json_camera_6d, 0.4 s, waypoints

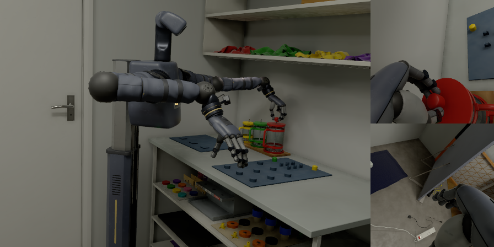R 136 110 1211, -6 98 19, 74 17 -65, 96, tips 15 -12 123, 21 106 124, 4 106 125, -13 107 122, -28 104 102. L 526 -29 2225, -5 98 19, -85 -14 51, 18, tips 15 -30 124, 24 -63 125, 7 -63 125, -10 -43 56, -22 -42 51. Base. Camera 565, 5 -98 -19
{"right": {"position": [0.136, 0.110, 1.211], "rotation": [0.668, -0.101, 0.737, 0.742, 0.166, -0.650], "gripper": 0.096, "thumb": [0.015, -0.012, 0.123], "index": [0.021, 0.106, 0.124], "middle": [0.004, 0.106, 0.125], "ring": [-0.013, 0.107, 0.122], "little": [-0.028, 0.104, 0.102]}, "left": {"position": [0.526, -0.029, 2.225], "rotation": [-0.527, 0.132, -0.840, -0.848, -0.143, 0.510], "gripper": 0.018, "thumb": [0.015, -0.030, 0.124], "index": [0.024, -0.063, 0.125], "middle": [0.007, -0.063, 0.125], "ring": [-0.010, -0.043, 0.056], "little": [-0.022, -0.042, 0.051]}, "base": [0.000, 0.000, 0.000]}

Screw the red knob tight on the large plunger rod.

{"right": {"position": [0.136, 0.110, 1.212], "rotation": [0.668, -0.100, 0.737, 0.742, 0.167, -0.650], "gripper": 0.096, "thumb": [0.015, -0.012, 0.123], "index": [0.021, 0.106, 0.124], "middle": [0.004, 0.106, 0.125], "ring": [-0.013, 0.107, 0.122], "little": [-0.028, 0.104, 0.102]}, "left": {"position": [0.526, -0.029, 2.225], "rotation": [-0.527, 0.130, -0.840, -0.848, -0.146, 0.510], "gripper": 0.005, "thumb": [0.015, -0.031, 0.124], "index": [0.024, -0.063, 0.125], "middle": [0.007, -0.063, 0.125], "ring": [-0.010, -0.043, 0.055], "little": [-0.021, -0.042, 0.051]}, "base": [0.000, 0.000, 0.000]}
